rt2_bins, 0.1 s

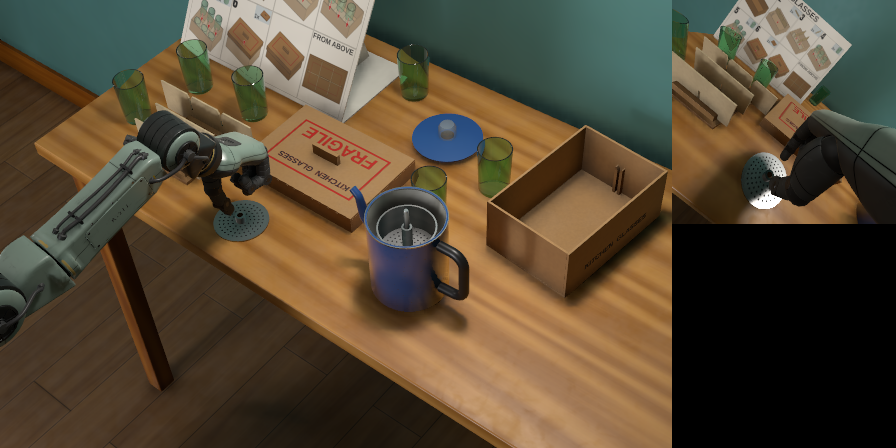R 486 123 59, 0 0 -100, 94 34 0, 16, tips 20 32 148, 20 81 150, 8 52 90, -14 48 79. Base. Camera 7 -1044 1295, 34 60 -73, 82 -57 -9

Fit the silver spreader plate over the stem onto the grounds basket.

0 128 128 120 128 128 128 221 128 128 128 128 128 128 128 128 128 128 128 128 128 128 128
